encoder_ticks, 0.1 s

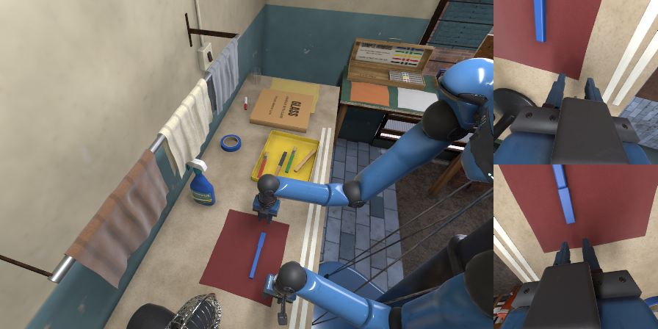R joints -16 18 90 1 -108 -71, 523 -86 909, 0 1 -100, 100 -5 0, 27. L joints -5 -4 115 -1 -101 -87, 438 186 897, 17 0 -99, -98 3 -17, 40. Torso joints 736. Base. Camera 449 448 1845, 18 -64 -75, -97 -26 -1
1866,2254,3076,2055,816,1240,27,1989,2001,3362,2039,894,1063,40,736,0,0,2048

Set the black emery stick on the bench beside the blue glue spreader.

1932,2236,3101,2049,806,1178,27,1989,2001,3361,2038,894,1063,40,736,0,0,2048
